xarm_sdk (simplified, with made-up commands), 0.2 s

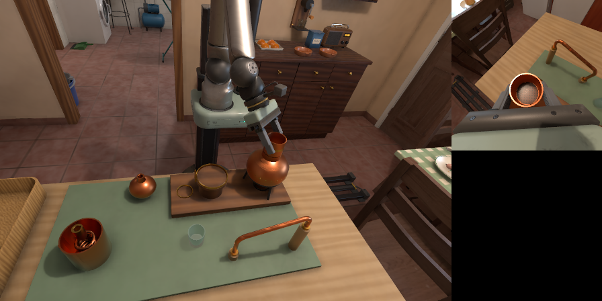R 507 85 1022, 50 43 -75, 65 -76 0, 57. Camera 960 -204 1429, -72 22 -66, 20 97 11
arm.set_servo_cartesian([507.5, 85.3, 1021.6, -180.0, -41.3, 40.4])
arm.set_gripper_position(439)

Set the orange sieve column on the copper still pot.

arm.set_servo_cartesian([506.8, 85.7, 1018.9, -180.0, -41.3, 40.4])
arm.set_gripper_position(352)
